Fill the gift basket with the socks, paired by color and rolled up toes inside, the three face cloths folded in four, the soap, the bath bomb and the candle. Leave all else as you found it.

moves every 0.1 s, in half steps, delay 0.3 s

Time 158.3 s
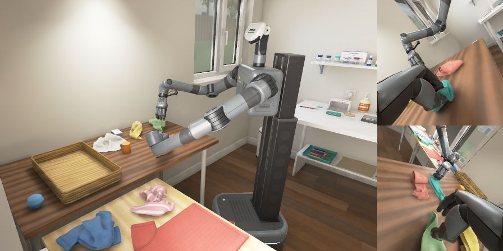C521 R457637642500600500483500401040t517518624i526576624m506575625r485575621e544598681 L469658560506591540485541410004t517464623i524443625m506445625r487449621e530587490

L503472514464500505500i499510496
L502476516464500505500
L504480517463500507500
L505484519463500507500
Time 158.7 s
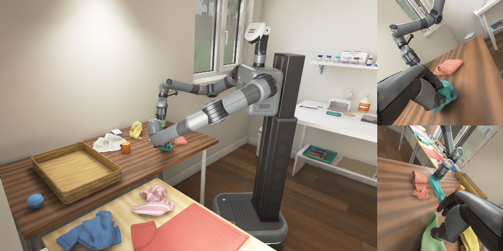C521 R457637642500600500484500401040t517518624i526576624m506575625r485575621e544598681 L469654562504598521484521404003t517464623i524444624m506445625r487450621e527577488

L503488520464500505500r500501500
L502492522464502505500
L502494518470502505500
L501496509483500504500
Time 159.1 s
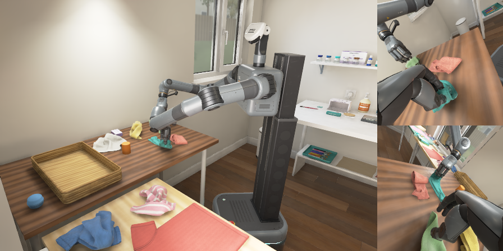C521 R457637642500600500484500401040t517518624i526576624m506575625r485575621e544598681 L469649564499600493484493401003t517464623i524444624m506446625r487450621e522563493

hold
hold
L500500500
hold
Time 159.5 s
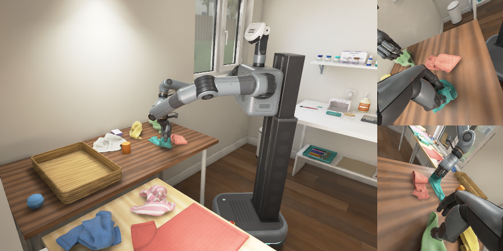C521 R457637642500600500483500401040t517518624i526576624m506575625r485575621e544598681 L469648567496596473484472405003t517464623i524445624m506446625r487451621e518555503

hold
L501502509485496500500
L502504518471492503500
L500506526465488506500
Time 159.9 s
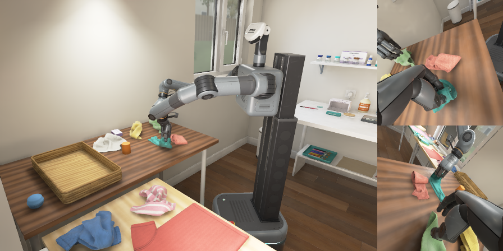C521 R457637642500600500484500401040t517518624i526576624m506575625r485575621e544598681 L469648567496596473484472405003t517464623i524445624m506446625r487451621e518555503

L500508526466482504500
L499510523470480501500
L496514520472478500500
L495514519472476500500
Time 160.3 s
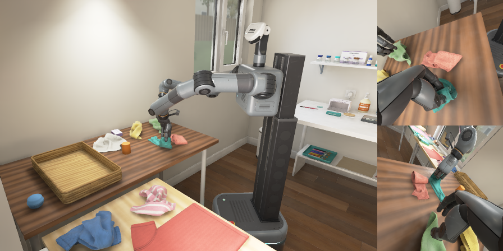C521 R457637641500600500484500401040t517518624i526576624m506575625r485575621e544598681 L469649570496590457490456411002t516464623i524445624m506446625r487451621e516551513

L495512519475474499500
L493512517479474498500
L495512513482476497500e512552546
L494512509482482497500e515564543
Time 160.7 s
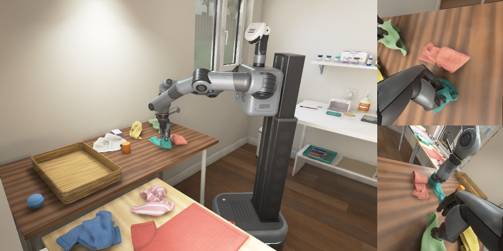C521 R457637641500600500484500401040t517518624i526576624m506575625r485575621e544598681 L468651574506577436506436424002t516464623i524445624m506446625r487451621e516555534

L498510506484486498500e517560543
L499506502490492498500e512536529
hold
L500500500
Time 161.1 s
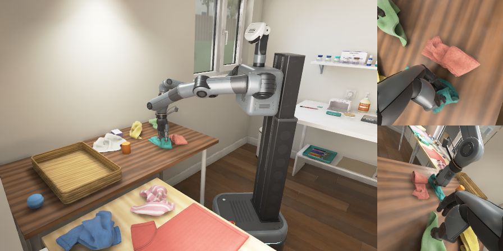C521 R457637642500600500483500401040t517518624i526576624m506575625r485575621e544597681 L468653576519567428516425435002t516464623i524445624m506446625r487451621e519567544

hold
hold
hold
L498500499511500504500
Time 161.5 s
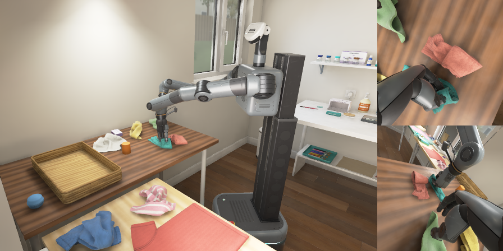C521 R457637642500600500483500401040t517518624i526576624m506575625r485575621e544598681 L468654577521565427517424438002t516464623i524445624m506446625r487451621e520569545

L497502501525500508500t503485495i499507498m500505498r500498500
L497500501533500509500t502494498i500500499m500498499r499492500
L499500502535500509500t501500500i500497500m500496500r499491500
L499498504537500510500t501507501i501491501m500490500r499487500
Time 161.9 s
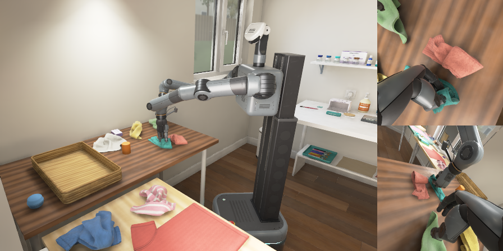C521 R457637642500600500483500401040t517518624i526576624m506575625r485575621e544598681 L467654577519569430519428434002t516464623i524445624m506446625r487451621e518567543

L500498506537500510500t501504501i500496501m500495500r499495500
L499498504537500510500t501509500i501492500m500492500r499492500
L499498502537500510500t500502500i500499500m500499500r500498500
L500496500535500509500t500506500i501494500m500495500r499493500
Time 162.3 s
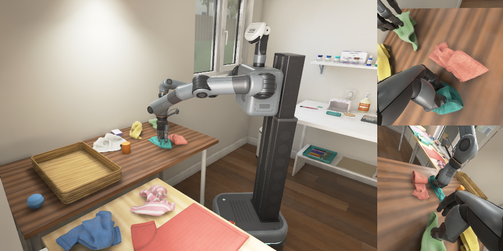C521 R457637642500600500484500401040t517518624i526576624m506575625r485575621e544598681 L467655578514586451523449417012t517467624i525439625m506439625r486439621e515559527

L500496500535500509500t500501500i500499500m500499500r500498500
L500494500535500509500t500504500i500495500m500495500r500495500
L499496497533500509500t500503500
L499498497521500506500
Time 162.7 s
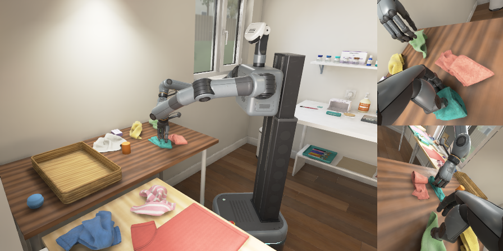C521 R457637641500600500484500401040t517518624i526576624m506575625r485575621e544598681 L467654580506597475526475407023t517473624i525434625m506434625r486434621e516560511

L501500498
hold
hold
hold
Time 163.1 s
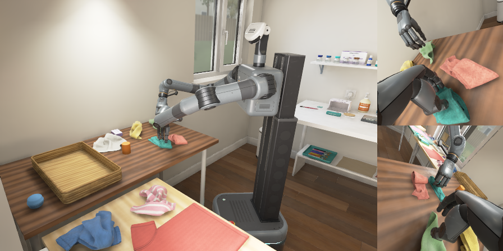C521 R457637641500600500484500401040t517518624i526576624m506575625r485575621e544598681 L466654580501600495527495404029t517476624i526430625m506430625r485430621e520566499

hold
hold
L500494500514500501500t500501500i500499500m500499500r500499500
L499488497528500507500t500502500r500498500
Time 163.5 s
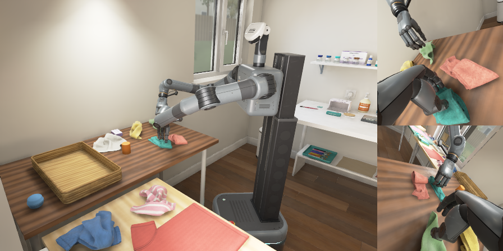C521 R457637642500600500483500401040t517518624i526576624m506575625r485575621e544598681 L466654581501600494527494404030t517476624i526430625m506430625r485430621e520566499

L498482493529498507500i500498500m500498500
L501476492529498507500t500502500
L504470489527500508500t500503500i500497500m500497500r500497500
L506466479527500508500t500502500i500499500m500499500r500498500
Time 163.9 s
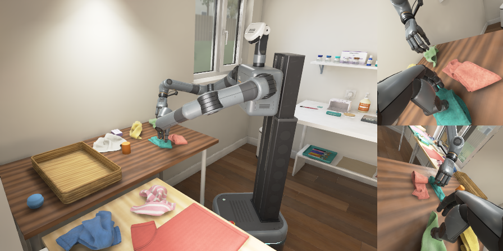C521 R457637642500600500483500401040t517518624i526576624m506575625r485575621e544598681 L466652581498600507527507404032t517477624i526429625m506429625r485429621e522570494

L509470467523500507500t500504500i500497500m500497500r500496500
L512480453519500505500t500502500i500499500m500499500r500499500
L514492448514500503500t500505500i500496500m500496500r500496500
L515502452510500502500
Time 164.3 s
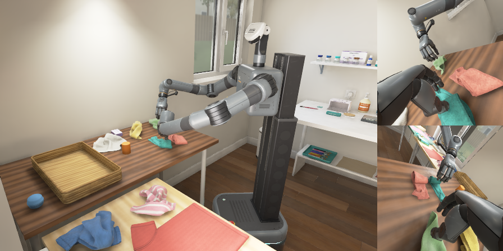C521 R457637642500600500483500401040t517518624i526576624m506575625r485575621e544598681 L467645578493596527526528408036t517480624i526427625m506427625r485426621e530578484

L509504471506500500500
Lt500501500
L500500500
hold
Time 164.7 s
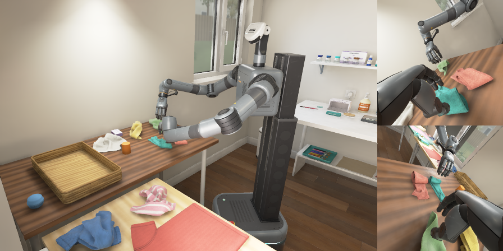C521 R457637641500600500484500401040t517518624i526576624m506575625r485575621e544598681 L470644568490593536526537411045t517484624i526423625m506423625r485422621e541584474

hold
L501500498 B500500499
R501500503 L501500496 B500500497
R502500505 L500500496 B500500495
R505500510 L500500494500498500500 B500500493
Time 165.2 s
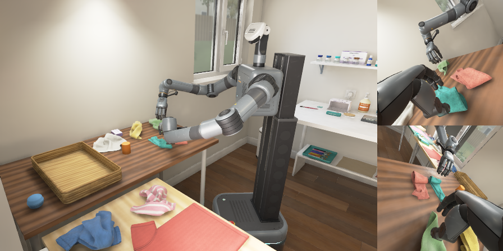C521 R457637642500600500483500401040t517518624i526576624m506575625r485575621e544598681 L470644568490593536526537411046t517485624i526423625m506422625r485422621e541584474

R505500510500502500500 L501500492 B500500490
R505500510 L502500490500498500500 B500500488
R505498510500502500500 L501500486500496500500 B500500487
R505498509500502500500 L501500481500496500500 B500500486
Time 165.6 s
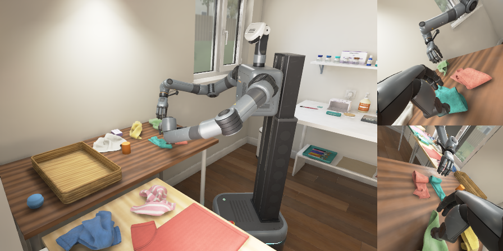C521 R458637644500600500482500402040t517518624i526576624m506575625r485575621e546598682 L470644569490593536525537411046t517485624i526423625m506422625r485422621e540584474

R504500506 L502500477500496500500 B500500485
R504500506500502500500 L504500474500494500500 B500500483
R503500508 L503500471500494500500 B500500481
R503500508 L502498468500494500500 B500500480
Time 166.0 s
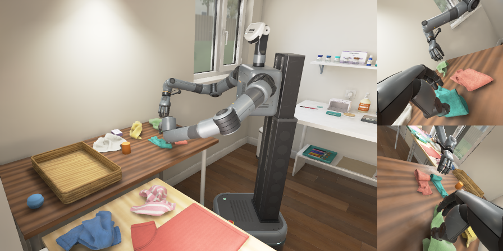C521 R462637652500600500477500403040t517518624i526576624m506575625r485575621e552597685 L469644571491593536524537410046t517485624i526423625m506422625r485422621e538584475

R503500508500502500500 L502500467500494500500 B500500479
R504500506 L504502463500492500500 B500500478
L504500463500492500500 B500500477
R503500503 L504500458500492500500 B500500477
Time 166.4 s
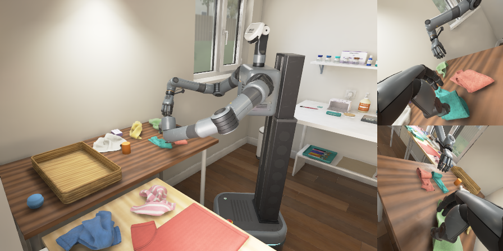C521 R467637661500600500471500404040t517518624i526576624m506575625r485575621e559597689 L469644572491593537523538410046t517485624i526423625m506422625r485422621e536583475

L502500458500492500500 B500500477
R501500503 L502500456500490500500 B500500476
R501498503 L504498457500490500500 B500500476
L504500457500490500500 B500500476
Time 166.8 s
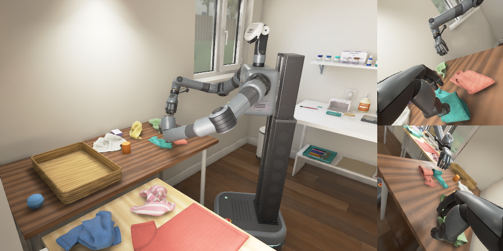C521 R474637672500600500464500407040t517518624i526576624m506575625r485575621e567598692 L469644573492593537522538410046t517485624i526423625m506422625r485422621e534582474

R502500501 L502500456500492500500 B500500476
L502502456500492500500 B500500476
L502500456500490500500 B500500477
R499500497 L503500454500490500500 B500500477
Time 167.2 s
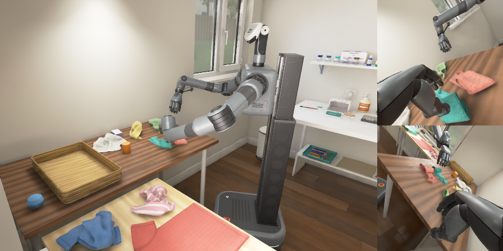C521 R481637682500600500457500410040t517518624i526576624m506575625r485575621e576597695 L469643574491593537522538410046t517485624i526423625m506422625r485422621e533580474

L504500457500492500500 B500500478
R497500497 L504500458500492500500 B500500479
R495500496 L503500460500492500500 B500500481
R496500494 L503502460500492500500 B500500482
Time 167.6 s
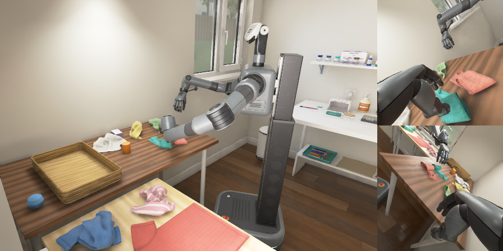C521 R489637691500600500450500413040t517518624i526576624m506575625r485575621e586597697 L469644574492593537522538410046t517485624i526423625m506422625r485422621e531578474

R496498494500498500500 L502502462500492500500 B500500484
R495498496 L502500467500492500500 B500500485
R493500495 L502500468500494500500 B500500487
R494500493 L503500471500494500500 B500500488
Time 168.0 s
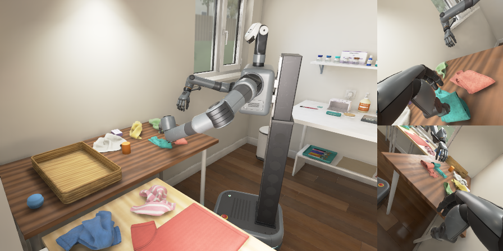C521 R495637696500600500446500416040t517518624i526576624m506575625r485575621e590598698 L469644573491593537522538410046t517485624i526423625m506422625r485422621e531576474

R496500494500498500500 L501500475500494500500 B500500490
R496500494 L502500479500496500500 B500500492
R494500493500498500500 L501500481500496500500 B500500493
R492500493 L502500484 B500500495
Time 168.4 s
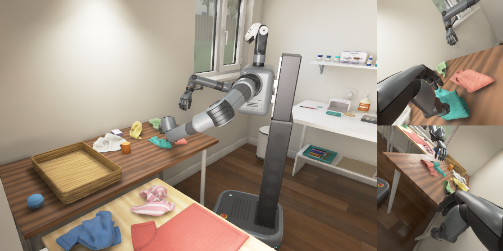C521 R498637700500600500443500418040t517518624i526576624m506575625r485575621e594598698 L469644572491593537523538410046t517485624i526423625m506422625r485422621e532574473

R491500494500498500500 L501500487500498500500
R492498493500498500500 L502500490
R492498493500498500500 L501500492500498500500
R495500496 L500500494
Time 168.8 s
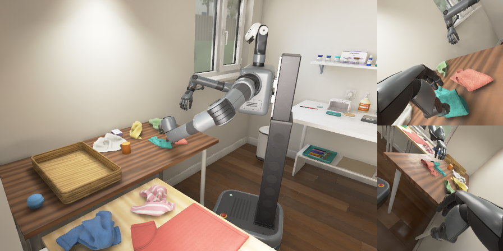C521 R500637701500600500442500418040t517518624i526576624m506575625r485575621e595598698 L470644570490593537524538410046t517485624i526423625m506422625r485422621e532573473

hold
hold
hold
L501520503504512501500t500503500i500497500m500497500r500497500
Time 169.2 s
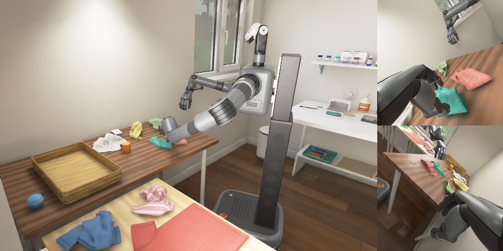C521 R498637700500600500443500418040t517518624i526576624m506575625r485575621e594598698 L470644569490593536525538411046t517485624i526423625m506422625r485422621e533572472

L502538505507522503500t500502500i500498500m500498500r500498500
L502538507506516500500t500503500i500496500m500496500r500497500
L500526506i500498500m500498500
L500520506t500503500i500497500m500497500r500497500
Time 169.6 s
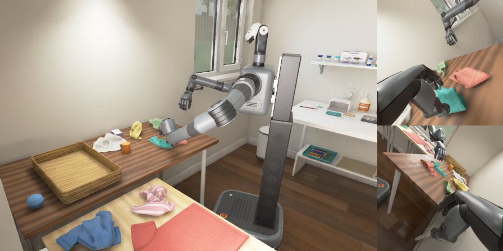C521 R498637700500600500443500418040t517518624i526576624m506575625r485575621e594598698 L470647569492592539519539410048t517486624i526421625m506421625r485421621e533574473

L500520504t500501500i500499500m500499500r500499500
L500520504497500501500
R500500500 L498518506494500500500m500501500
L498510506
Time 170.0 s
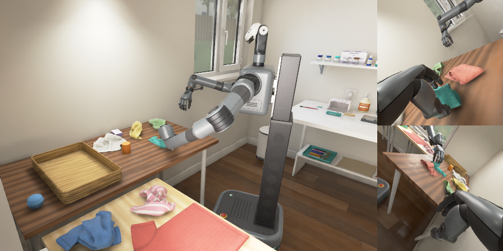C521 R498637699500600500443500418040t517518624i526576624m506575625r485575621e594598698 L470653571494591541515541410054t517489624i527418625m506418625r484418621e532582476

L499502504498500499500
hold
L501498498
hold
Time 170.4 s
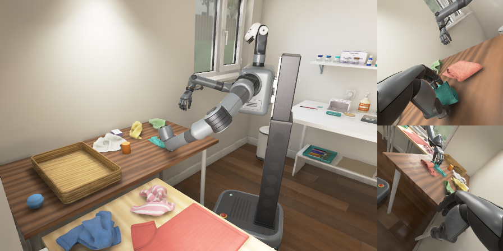C521 R498637700500600500443500418040t517518624i526576624m506575625r485575621e594598698 L470656571494592538515539409054t517489624i527418625m506418625r484418621e530582477

Lt500496500i500504500m500504500r500504500
L499500502i500502500m500501500r501506500
L499502504t500500499i500500499m500501500r500502500
L499502504502500501500t500496500i500504500m500505500r500504500
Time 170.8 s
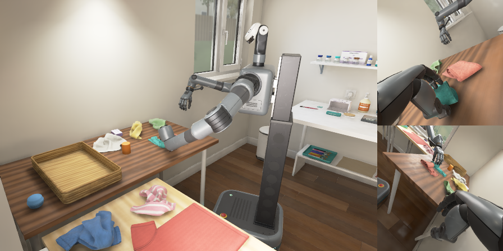C521 R498637700500600500443500418040t517518624i526576624m506575625r485575621e594598698 L470655571494592538515539409054t517488624i527418625m506419625r484418621e530582477

L499502504504500501500t500496500i500505500r501506499
L500504504506500502500m500505500
L501504503508500501500t500493500i499507500m500506500r500506500
L499504502508500501500t500490500m500506500r500505500
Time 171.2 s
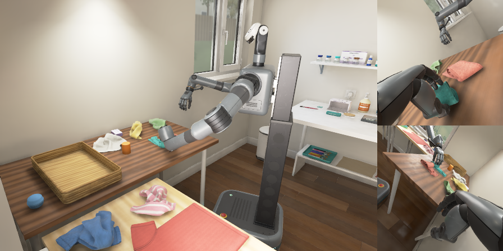C521 R498637700500600500443500418040t517518624i526576624m506575625r485575621e594598698 L469656572493592539515540409044t517484624i526423625m506424625r485425621e530583477

L499502504508500501500t500489500i499508500m500506500r500505500
L501502503512500503500t500494500m500506500r500505500
L500502500514500503500t500496500i499506500m500506500r500505500
L500502500514500501500t500496500i499506500m500506500r500505500
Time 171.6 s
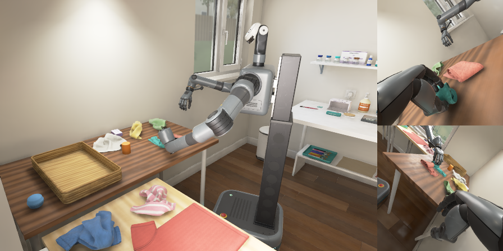C521 R498637700500600500443500418040t517518624i526576624m506575625r485575621e594598698 L469656573493590544514545412030t517476624i526429625m506430625r485431621e532586478

L500500500513500501500t500495500i499506500m500506500r500505500
L500502500508500501500t500495500i500505500r500504500
Lt501493498i500505498m500503498r501507500
Lt501486496i499509497m500505498r501507500
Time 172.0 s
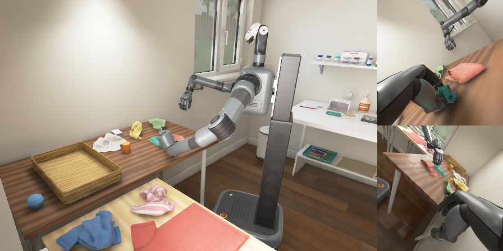C521 R498637699500600500443500418040t517518624i526576624m506575625r485575621e594598698 L469656573492584553514553417017t517470624i525436625m506437625r486437621e535591478

Lt501485495i499509497m500506498r501506500
Lm500505499
Lt501490497
Lt501493498i500505499m500503499
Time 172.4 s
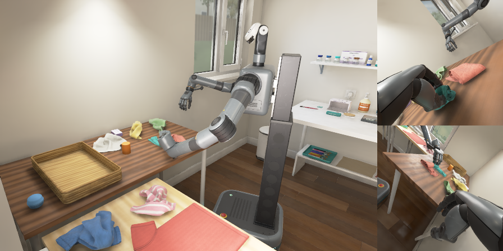C521 R498637700500600500443500418040t517518624i526576624m506575625r485575621e594598698 L469656574491583555514556418006t517464623i525441624m506441624r487445621e536593479

Lt501494499r500501500
Lt501495499i500504499
Lt501495499r500502500
Lt501496499i500503499
Lt500497499
Lt500498500i500502500m500502500
hold
Lt500498500
Lm500502499r500502499
Lt500497499i500503499
hold
Lr500501500
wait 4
L500492506484498498500
L500482511469496496500i500502500r500499500
L499476513464494494500t500497500i500501500r500496500
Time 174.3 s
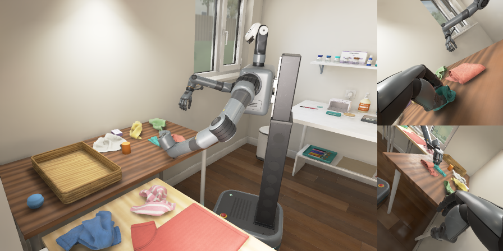C521 R498637700500600500443500418040t517518624i526576624m506575625r485575621e594598698 L469656574491583555513555418008t517466624i524442625m506442625r487449621e536593479

L499476513464492492500m500501500r499494500
L495476513464488492500i500500499
L492480514465486491500
L492482516468484489500t501496499i500501499e442420539
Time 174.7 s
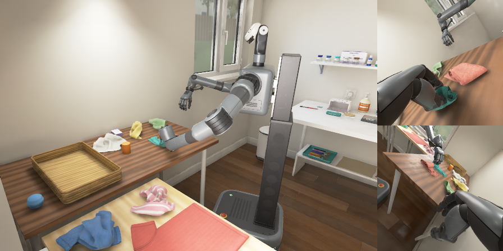C521 R498637700500600500443500418040t517518624i526576624m506575625r485575621e594598698 L469654575492592539517539410008t516467624i524442625m506442625r487447621e529583478

L491484518469484490500m500501499e446426545
Re501504498 L491488518472482489500e446428556
L488488519470482488500t501496499e449434564
L486490518469482486500t501496498m500502499
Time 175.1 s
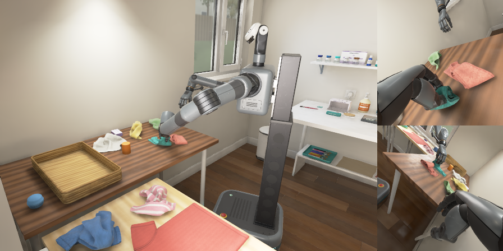C521 R498637700500600500443500418040t517518624i526576624m506575625r485575621e594598698 L468650577496599513528514405008t516466624i525441625m506442625r487443621e517564483

L484492518469480486500i500502500
L484494518473480487500t500496498
L488498519475484486500i500503499e468472569
L492502516476486484500t500496499m500502499e470446593
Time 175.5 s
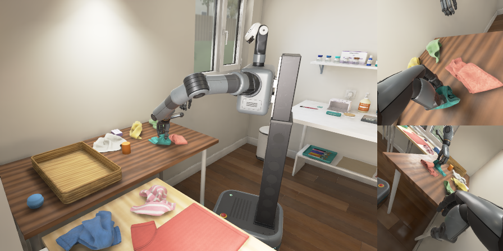C521 R498637700500600500443500418040t517518624i526576624m506575625r485575621e593598698 L466648580504600491540490409007t517465624i525441625m506442625r486443621e506551496

L487502516475484486500t501497499i500503499r500503500e473444606
L481502516474482485500t501494498i500505499r500505500e480462604
L483508515473480481500t501489497i499507498m500503499e485484597
L481510514475482482500t502486496i499508497m500504498e490504586
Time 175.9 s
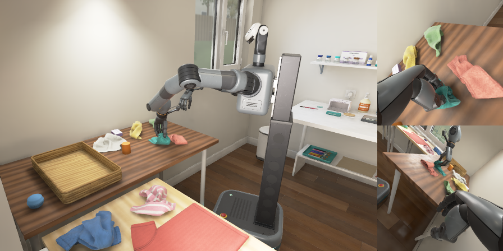C521 R498637699500600500443500418040t517518624i526576624m506575625r485575621e593598698 L464648582517595473549468419006t516465623i524442625m506442625r486443621e499543512

L484512513477484482500t502488496e491522572
L487510512479486483500t502489497m500503499r500501500e493532562
L490514509479490483500t502491497i500506498
L492514510481492482500t502492498i500505499
